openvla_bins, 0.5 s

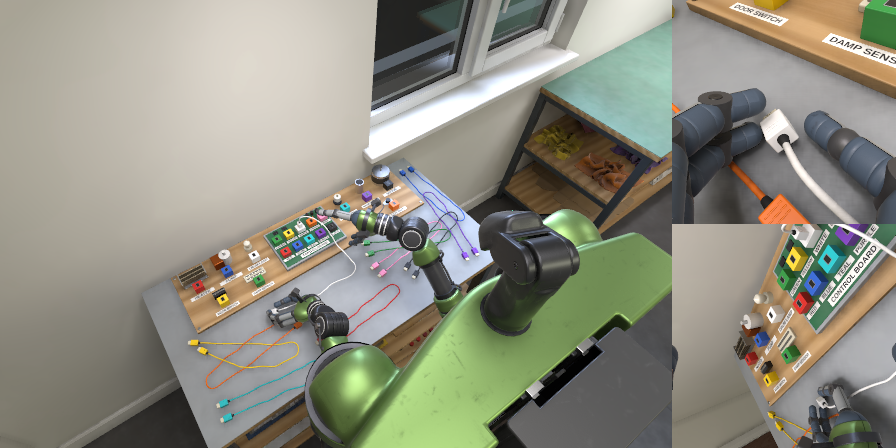R 7 8 1216, -68 9 72, 64 55 54, 126, tips 0 -75 145, 12 74 146, -12 74 146. L -187 265 1281, -88 14 46, 29 -60 74, 24, tips 0 21 145, 12 -19 146, -12 -20 147. Base. Camera 1995, -2 -61 -79

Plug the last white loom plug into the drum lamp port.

128 128 128 128 128 128 255 128 128 128 128 128 128 128 128 128 128 128 125 150 158 79 50 128 128 128 128 128 128 128 128 128 128 128 128
